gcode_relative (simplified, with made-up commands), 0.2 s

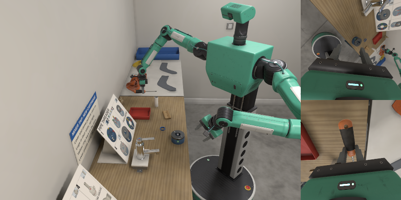R 262 -735 939, 0 3 -100, -60 -80 -2, 27. L 516 147 1131, 1 -57 -82, 1 -82 57, 61. Base. Camera 1274 736 1899, -51 -69 -51, -79 61 -4

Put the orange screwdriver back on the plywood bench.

T1 G91 G1 X-5.5 Y-12.5 Z-36.9 A-0.6 B-0.1 C-1.9 S0.2
T2 G91 G1 X0.0 Y0.0 Z0.0 A0.1 B0.0 C0.0 S60.9
